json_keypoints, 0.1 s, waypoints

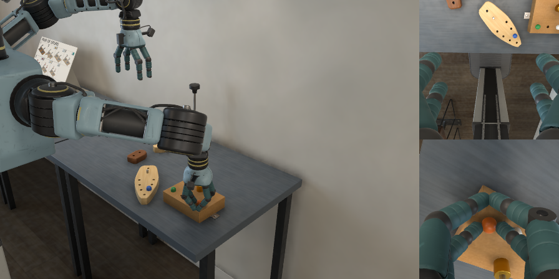R 441 -300 63, 0 0 -100, -50 86 0, 0, tips 19 -6 131, 19 7 131, -19 15 131, -19 -15 131. L 465 15 409, 0 0 -100, 0 -100 0, 96, tips 19 56 131, 19 -57 131, -19 -57 131, -19 57 131. Base. Camera -271 -1000 764, 66 61 -44, 68 -73 1
{"right": {"points": [440.9, -299.5, 182.6, 445.7, -308.2, 62.6, 435.6, -290.9, 62.6], "thumb": [18.7, -6.2, 130.9], "index": [18.6, 6.5, 130.9], "middle": [-18.6, 14.8, 131.4], "ring": [-18.6, -14.9, 131.3]}, "left": {"points": [464.8, 14.5, 529.4, 464.7, -43.2, 409.2, 464.4, 73.0, 409.6], "thumb": [18.6, 55.8, 131.3], "index": [18.6, -56.7, 131.5], "middle": [-18.6, -56.7, 131.5], "ring": [-18.6, 56.7, 131.4]}, "base": [0.0, 0.0, 0.000]}

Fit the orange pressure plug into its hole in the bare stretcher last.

{"right": {"points": [438.1, -293.6, 217.4, 442.7, -302.4, 97.4, 432.6, -285.1, 97.4], "thumb": [18.7, -1.6, 128.4], "index": [18.6, -1.3, 126.6], "middle": [-18.6, 4.0, 127.4], "ring": [-18.6, -3.8, 127.3]}, "left": {"points": [480.7, 43.9, 462.1, 480.5, -1.7, 342.1, 480.5, 89.7, 342.2], "thumb": [18.6, 42.1, 131.3], "index": [18.6, -42.9, 131.4], "middle": [-18.6, -42.9, 131.4], "ring": [-18.6, 43.0, 131.4]}, "base": [0.0, 0.0, -0.001]}
